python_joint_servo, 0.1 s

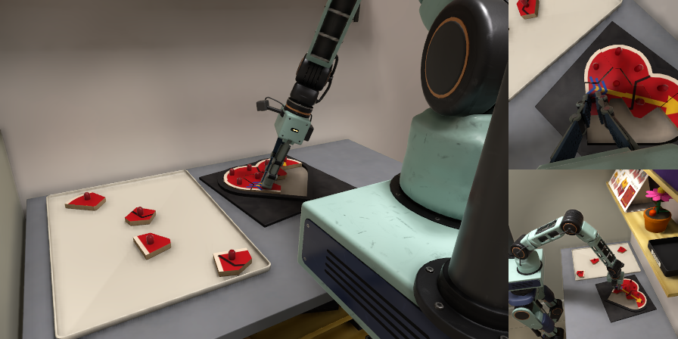R joints 25 52 11 100 23 28 -104, 547 -62 826, 14 30 -94, 91 -42 0, 12. Torso joints 409. Base. Camera -178 370 1227, 80 -43 -41, -47 -88 2
arm.servo_j([0.444, 0.909, 0.191, 1.748, 0.408, 0.490, -1.823])
arm.gripper.move(0.012)
torso.move(0.409)
base.move(0.000, 0.000, 0.000)

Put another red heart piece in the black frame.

arm.servo_j([0.437, 0.912, 0.190, 1.745, 0.408, 0.486, -1.818])
arm.gripper.move(0.006)
